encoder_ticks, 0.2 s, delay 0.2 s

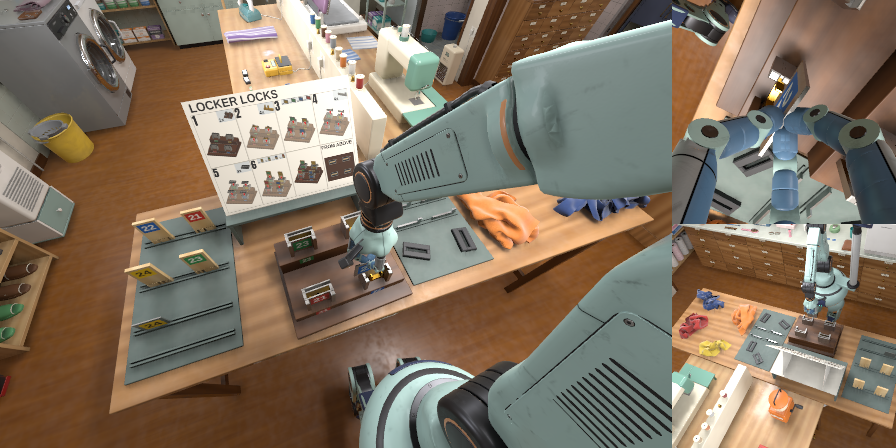R joints -17 2 134 -2 41 6, 284 90 185, -6 0 -100, 98 21 -6, 0, tips 0 -9 147, 7 5 145, -6 5 145. Torso joints 280. Base. Camera 42 200 715, 55 -8 -83, -14 -99 0
1858,2067,3568,2022,2512,2118,0,0,-9,147,7,5,145,-6,5,145,280,0,0,2048

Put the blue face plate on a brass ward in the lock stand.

1917,2074,3585,2018,2489,2063,0,0,5,139,2,-4,141,-1,-4,141,280,0,0,2048
